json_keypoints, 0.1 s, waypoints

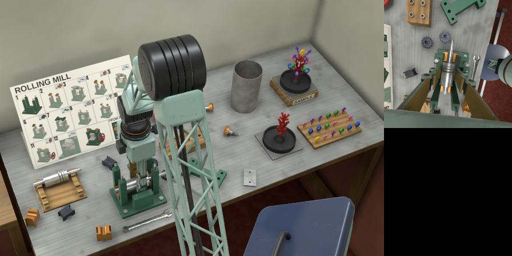R -30 -597 83, 0 0 -100, 4 100 0, 49. Base. Camera 411 469 1611, -34 -58 -74, -88 47 4
{"arm": {"points": [-30.4, -597.4, 203.2, -31.6, -631.5, 83.1, -29.1, -563.0, 83.2]}, "base": [0.0, 0.0, 0.000]}

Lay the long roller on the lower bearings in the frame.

{"arm": {"points": [-25.3, -598.3, 248.2, -26.3, -632.4, 128.1, -24.6, -563.8, 128.2]}, "base": [0.1, -0.1, 0.000]}
